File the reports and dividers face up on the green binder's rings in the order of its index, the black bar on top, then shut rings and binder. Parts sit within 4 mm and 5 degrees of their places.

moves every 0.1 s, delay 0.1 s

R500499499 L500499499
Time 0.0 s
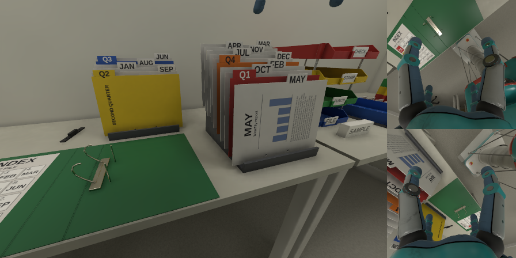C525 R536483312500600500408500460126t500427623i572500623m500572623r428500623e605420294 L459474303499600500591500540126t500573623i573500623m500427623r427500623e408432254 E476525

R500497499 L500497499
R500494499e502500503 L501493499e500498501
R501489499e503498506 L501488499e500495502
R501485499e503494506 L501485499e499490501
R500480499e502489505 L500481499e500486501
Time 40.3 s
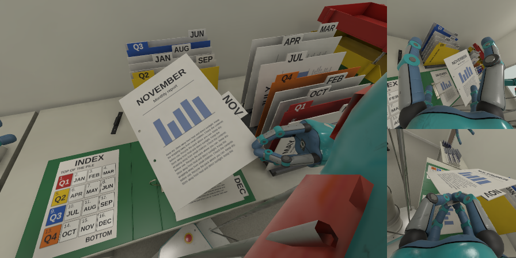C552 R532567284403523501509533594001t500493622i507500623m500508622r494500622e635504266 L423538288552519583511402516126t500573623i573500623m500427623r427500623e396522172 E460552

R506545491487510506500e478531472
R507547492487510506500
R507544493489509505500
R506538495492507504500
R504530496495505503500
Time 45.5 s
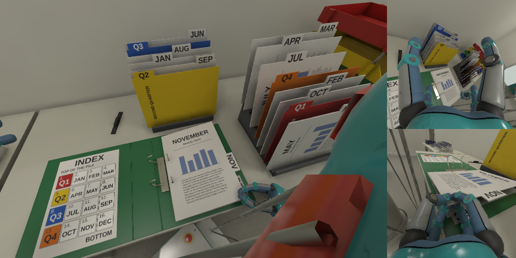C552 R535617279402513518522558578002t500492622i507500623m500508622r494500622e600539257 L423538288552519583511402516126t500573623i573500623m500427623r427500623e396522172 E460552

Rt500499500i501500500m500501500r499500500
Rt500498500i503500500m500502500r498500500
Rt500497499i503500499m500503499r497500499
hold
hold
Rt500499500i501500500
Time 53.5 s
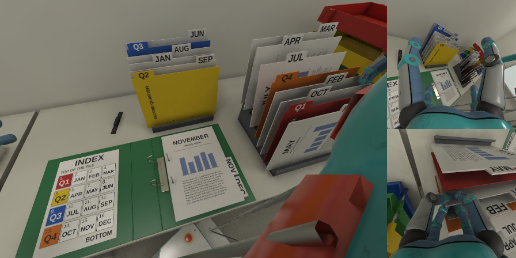C552 R625567339468595499416472547002t500493622i508500623m500508623r492500622e623452313 L423538288552519583510402516126t500573623i573500623m500427623r427500623e396522172 E460552

Rm500461459
Rt500527477i461500457
hold
hold
R500497501
R500494501
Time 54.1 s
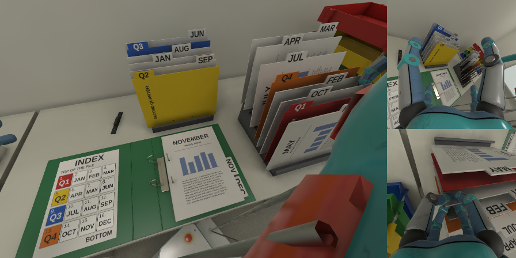C552 R625567339468595498416473547002t500493622i508500623m500508623r493500622e623452313 L423538288552519583510402516126t500573623i573500623m500427623r427500623e396522172 E460552

R500489501500500501500
R500485502498500503500
R499482502496501505500
R497480501493501506500
R492481500492501505500
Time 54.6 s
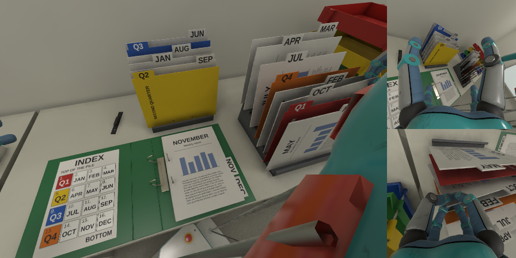C552 R624562339465593494417472548001t500493621i507500623m500508623r493500622e621449314 L423538288552519583510402516126t500573623i573500623m500427623r427500623e396522172 E460552

R485485497493501505500t500525479i461500457r537500462
R477489493496501504500
R470491491498501503500
R465492490
R461493489i461500456
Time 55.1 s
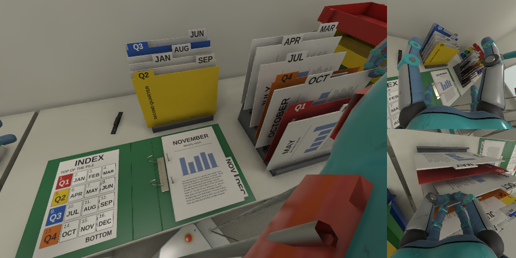C552 R615555336459590484419472552001t500494621i507500623m500508622r493500622e618443315 L423538288552519583511402516126t500573623i573500623m500427623r427500623e396522172 E460552

R457494488500500501500
R455494487
R452494486
R450494485
R450495484
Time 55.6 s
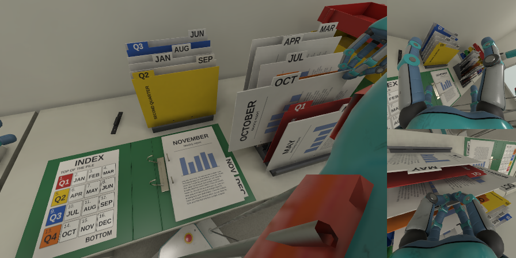C552 R588552329459590485419472552001t500493621i507500623m500508622r493500622e611434317 L423538288552519583510402516126t500573623i573500623m500427623r427500623e396522172 E460552

R450495484
R449494485
R450494486
R453494486499501502500t500525480i461500455
R458493487498502503500
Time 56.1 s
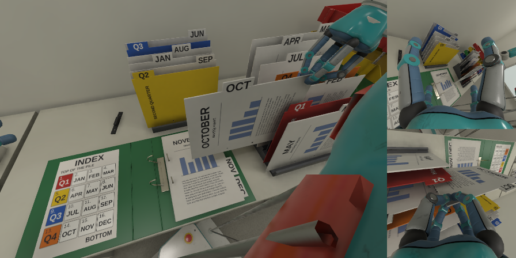C552 R561550321459590484419472552001t500493621i507500623m500508622r493500622e604434321 L423538288552519583510402516126t500573623i573500623m500427623r427500623e396522172 E460552

R466490489496504505500
R474488492494506507500
R482487493492508509500
R489486495490509511500
R490486496489510511500
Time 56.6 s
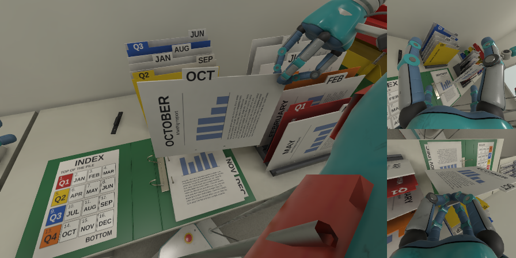C552 R545545316448583480429470563001t500493621i507500623m500508622r493500622e606436321 L423538288552519583510402516126t500573623i573500623m500427623r427500623e396522172 E460552

R489487496488511511500
R488489495488511510500
R487491494488510509500
R487495494488510508500
R488497494489510508500
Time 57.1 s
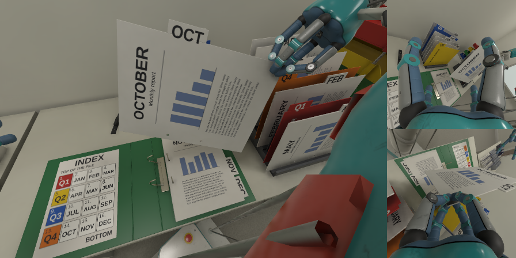C552 R538539313431568476448476582001t500493621i507500623m500508622r493500622e615444318 L423538288552519583510402516126t500573623i573500623m500427623r427500623e396522172 E460552

R487499492489510508500
R484503489488510507500i461501453m501462460r537501462
R481507486487511507500
R482511485487512506500
R484514483487512505500
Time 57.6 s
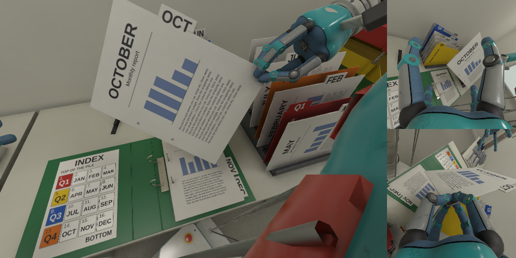C552 R529542308418553478468490594001t500493621i507500623m500508622r493500622e626466312 L423538288552519583510402516126t500573623i573500623m500427623r427500623e396522172 E460552

R486517481487512505500
R488520479487512505500
R490523479488513505500
R493526479488513505500
R495528478489513505500t500524481i461501453m501462460r536501462
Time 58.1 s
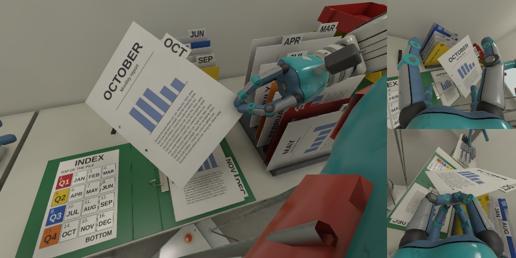C552 R522553298410542487491512599001t500493621i507500623m500508622r493500622e630492301 L423538288552519583510402516126t500573623i573500623m500427623r427500623e396522172 E460552

R498530478489513506500
R501532479489513506500
R506534480489513507500e498534442
R509536481489512507500e494530442
R513536483489512508500e491525449
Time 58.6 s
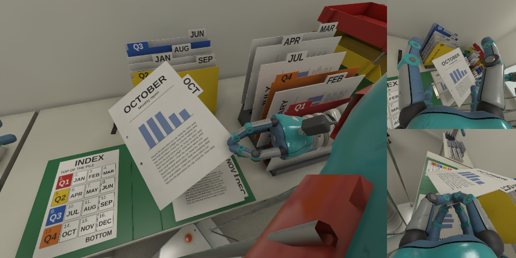C552 R522571287405530501512534593001t500493621i507500623m500508622r493500622e630513272 L423538288552519583511402516126t500573623i573500623m500427623r427500623e396522172 E460552

R516537486489511509500e487521458
R520537488490510510500i461501452m501462460r536501462
R522536490491509510500
R520533494492507509500
R516529496494505507500
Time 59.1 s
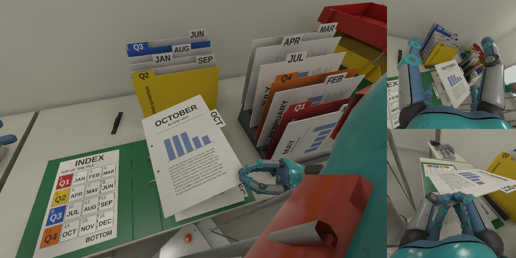C552 R532591280402516515521554582001t500493621i507500623m500508622r493500622e621523257 L423538288552519583511402516126t500573623i573500623m500427623r427500623e396522172 E460552

R511522498496503504500
R505514499
R501508500500500501500
hold
R500500500501500501500
